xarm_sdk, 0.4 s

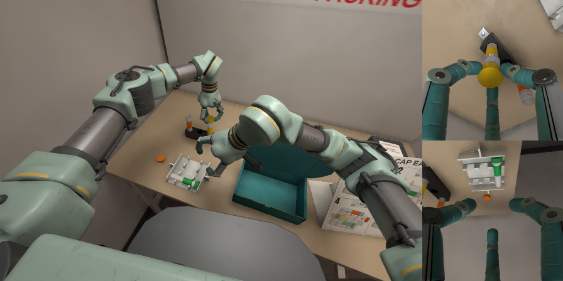R 384 74 242, 14 48 -87, -71 66 25, 52, tips 0 -34 147, 29 17 147, -30 17 147. L 647 129 158, 0 0 -100, -92 38 0, 29, tips 0 20 146, 21 -12 146, -20 -12 146. Base. Camera 104 15 666, 63 12 -77, 19 -98 0
right.set_servo_cartesian([384.0, 73.6, 241.7, 164.1, 25.5, -139.8])
right.set_gripper_position(309)
right.move_thumb(0.0, -33.5, 146.9)
right.move_index(29.3, 16.8, 146.9)
right.move_middle(-29.7, 17.1, 146.9)
left.set_servo_cartesian([647.2, 128.5, 158.5, 179.8, 0.1, -112.5])
left.set_gripper_position(172)
left.move_thumb(0.0, 19.8, 146.0)
left.move_index(21.1, -12.3, 145.8)
left.move_middle(-19.7, -11.6, 146.0)
base.move(0.0, 0.0, 0.0)

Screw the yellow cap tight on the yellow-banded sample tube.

right.set_servo_cartesian([383.8, 73.7, 241.7, 164.1, 25.4, -139.8])
right.move_thumb(0.0, -33.6, 146.9)
right.move_index(28.9, 16.6, 146.8)
right.move_middle(-29.8, 17.1, 146.8)
left.set_servo_cartesian([646.0, 128.1, 154.6, 179.9, 0.1, -112.5])
left.set_gripper_position(85)
left.move_thumb(0.0, 8.8, 141.0)
left.move_index(6.1, -3.3, 137.8)
left.move_middle(-3.8, -3.4, 138.1)
